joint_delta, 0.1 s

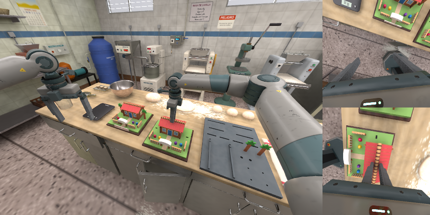R joints 98 27 -99 89 -83 85 -2, 658 -127 132, 0 0 -100, 89 -46 0, 21. L joints 105 57 -89 102 -79 102 -133, 575 366 252, 0 0 -100, 0 -100 0, 128. Torso joints 752. Base. Camera 145 -6 594, 81 -7 -58, -9 -100 0

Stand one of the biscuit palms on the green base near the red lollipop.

R503500501500502503500507 B500500500
